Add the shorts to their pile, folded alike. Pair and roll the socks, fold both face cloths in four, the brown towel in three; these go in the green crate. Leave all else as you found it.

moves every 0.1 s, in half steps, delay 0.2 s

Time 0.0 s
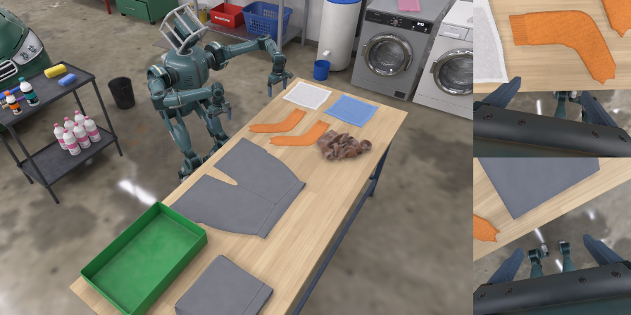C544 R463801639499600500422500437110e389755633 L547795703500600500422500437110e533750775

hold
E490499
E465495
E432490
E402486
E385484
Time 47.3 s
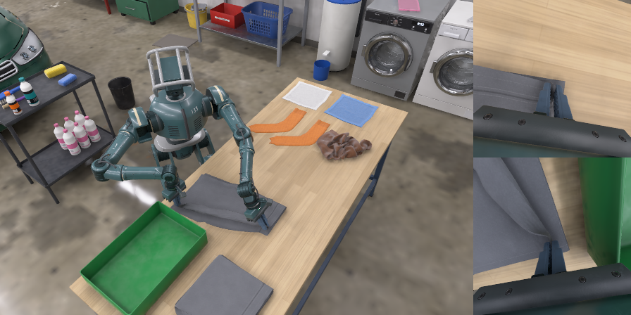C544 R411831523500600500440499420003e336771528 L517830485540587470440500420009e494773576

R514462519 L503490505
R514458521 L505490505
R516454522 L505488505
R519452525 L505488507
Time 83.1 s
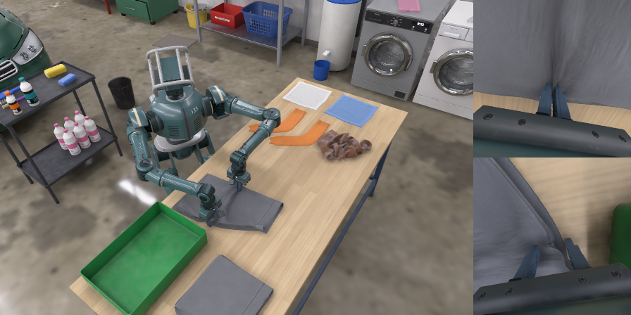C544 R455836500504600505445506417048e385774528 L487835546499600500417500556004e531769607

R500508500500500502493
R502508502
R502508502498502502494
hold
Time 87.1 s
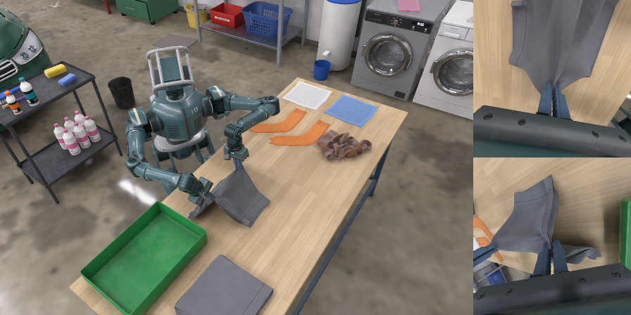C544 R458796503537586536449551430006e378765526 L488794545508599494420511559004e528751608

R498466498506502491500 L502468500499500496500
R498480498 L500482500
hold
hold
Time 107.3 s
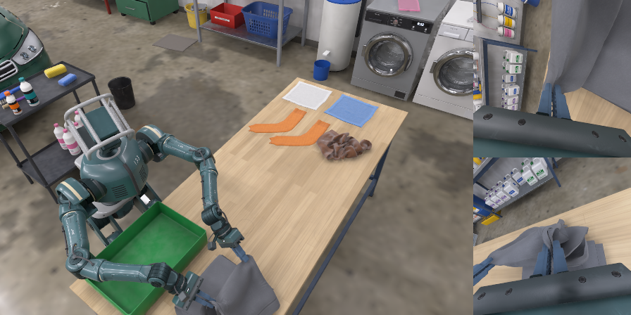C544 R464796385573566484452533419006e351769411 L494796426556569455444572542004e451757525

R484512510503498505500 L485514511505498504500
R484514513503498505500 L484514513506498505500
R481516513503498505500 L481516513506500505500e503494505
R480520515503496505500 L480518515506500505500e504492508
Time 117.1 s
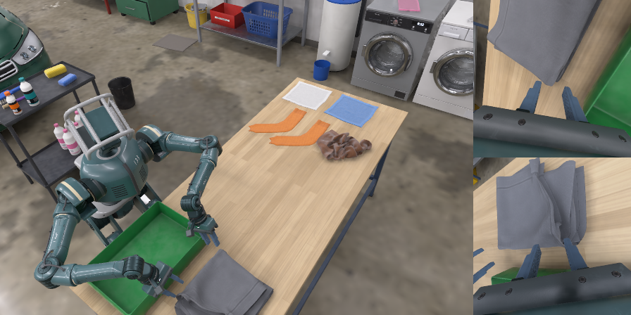C544 R429807406551586505449535421043e326770405 L460807453533591476418540541040e458753539

R514452512491506511504e539458509 L498460527492468509505
R517454514491506511500 L500462528494470510500
R518454515493506512504 L500462528494470510500
R521454518494504510500 L500464528492472509500e502476525
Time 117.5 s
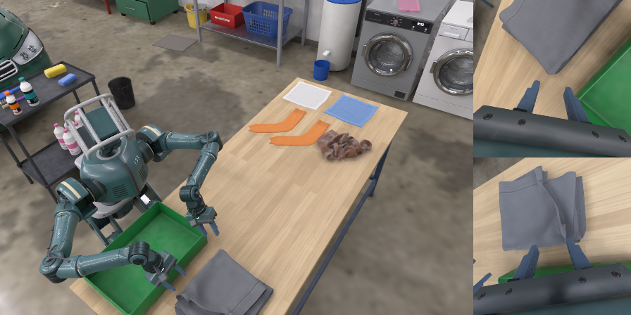C544 R432797408544590497444525421051e333763406 L459798458531592478408535517045e459750543

R524456518492504509503 L501468530494476508504e504480527
R524460518494504508500 L501470530495478509500
R523464516495504506500 L502472525495478509500
R521468515495504506500 L502476520495480506500
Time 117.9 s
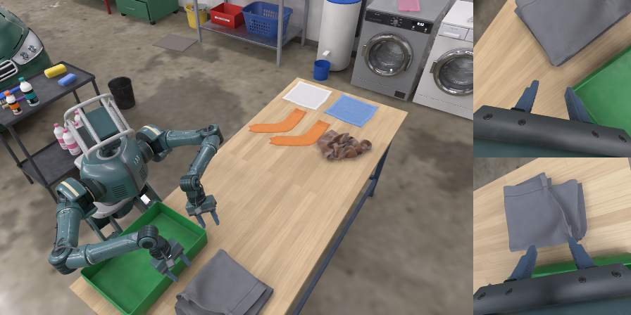C544 R437787412537593490439516422058e343755410 L459791465529593479404529497049e460746549

R520472514495502506500 L503480518496484505500
R511484509 L501488511
R503494503
hold
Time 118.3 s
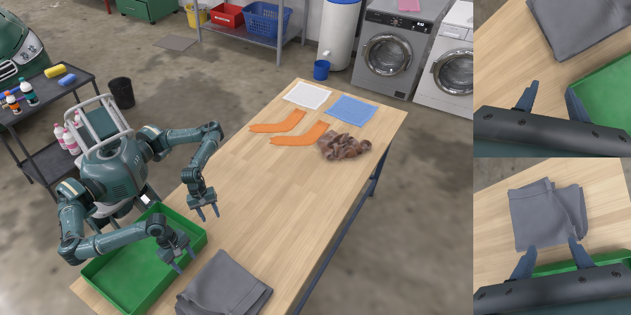C544 R441781415532594487437511423058e351750414 L460786469528594479405524483049e461744553

hold
R508512491499500502497 L502500501
R517524480499500504500
R520534473502498507500
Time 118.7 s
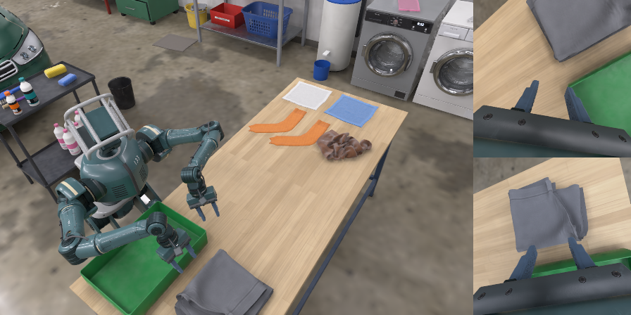C544 R441781415532594486437510423058e351750415 L460786469528594479405524483049e461744553

R522536471502498507500
R520542470501498508500
R519548471499498510478
R515552473499498510500
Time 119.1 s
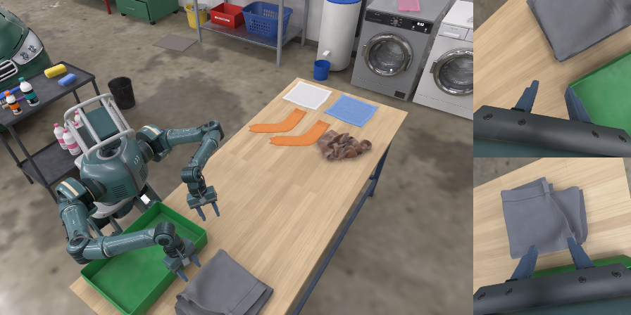C544 R446788409527595488437508422055e356752417 L460786469528594480405525483049e461744553

R512554476501496508478
R508556478501496508500
R504558483499496510491
R499558489499498510500
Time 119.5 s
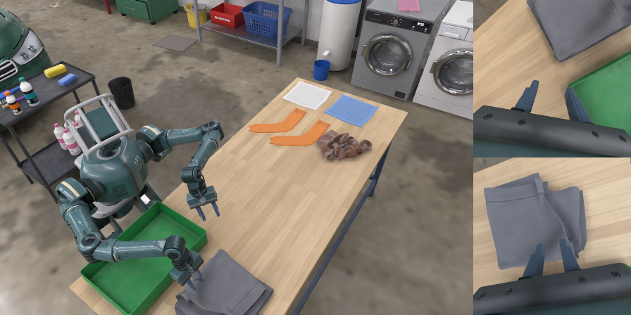C544 R449800403520597489439504421025e363757420 L460786469528594480405525483049e461744553

R495556493499498507500
R487556497
R482552500
R479546500
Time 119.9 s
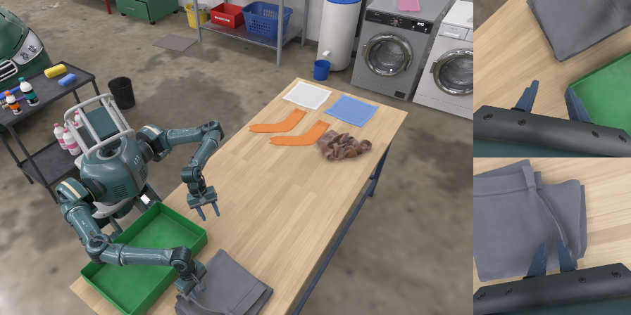C544 R448812401514598489440500420020e366762422 L460786469528594480405524483049e461744553

R479538503
R476530504502500501500
R476524504
R486514501
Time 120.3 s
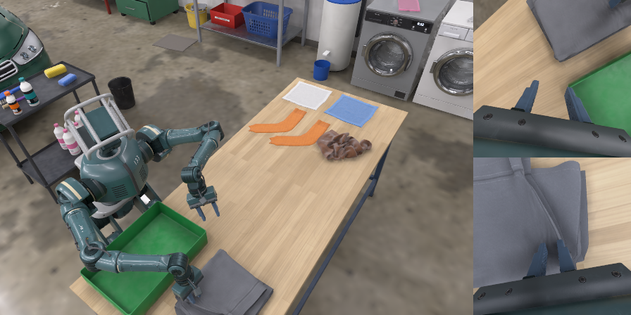C544 R443822402515598489440500420020e361767417 L460786469528594480405524483049e461744553

hold
hold
hold
R497502500
R496506502
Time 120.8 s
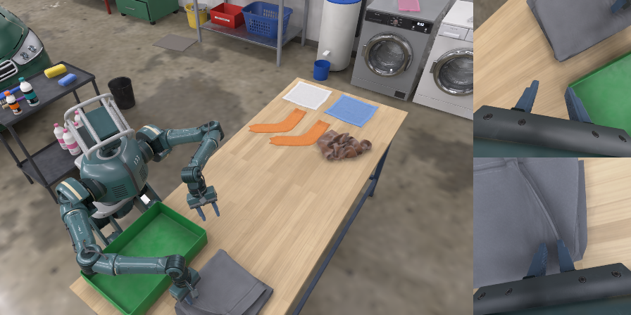C544 R441824402514598489440500420020e358768415 L460786469528594480405524483049e461744553

R494510501
R494510501
R494510501
R496510502
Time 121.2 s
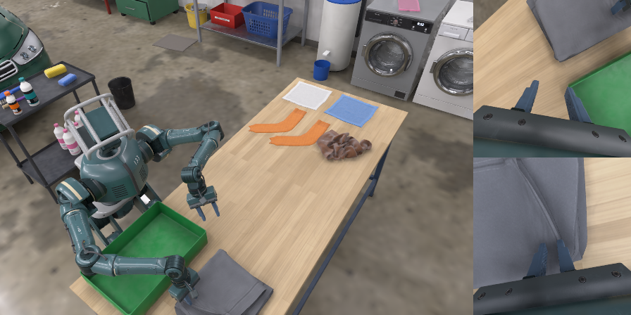C544 R440826402514598489440500420020e357769415 L460786469528594480405524483049e461744553

R494512501
R494514501
R500500500
hold
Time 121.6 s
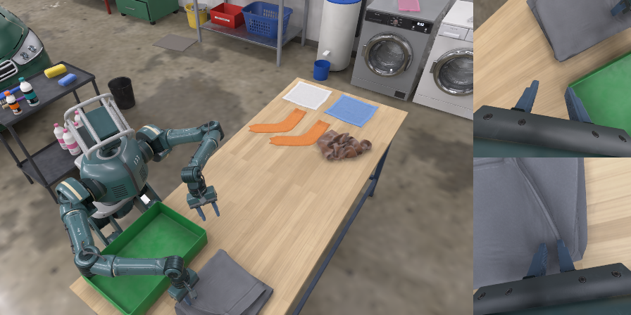C544 R440827402515598489440500420020e356769414 L460786469528594479405524483049e461744553

hold
R500502500500500500500
hold
hold
R497484500
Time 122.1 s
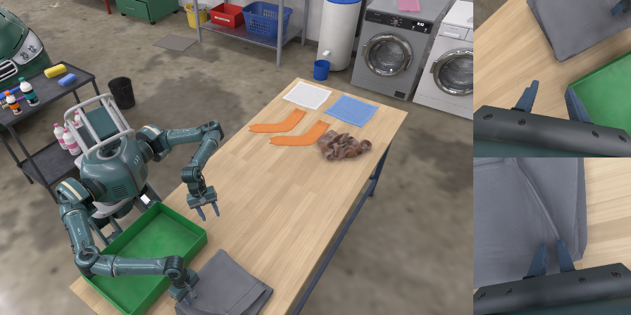C544 R440826402515598489440500420020e357769414 L460786469528594480405524483049e461744553

R495462503500500500503
R492442506
R490434512498500499507
R489426517497500497500
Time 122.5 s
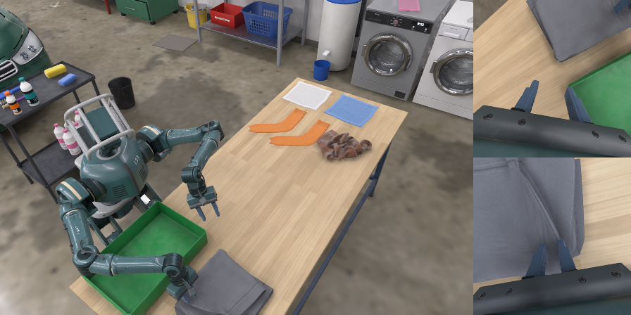C544 R439821403514598489440500420023e356768414 L460786469528594480405524483049e461744553

R489424522497500497506
R490424528498500496500
R489424532497500495505
R489430535
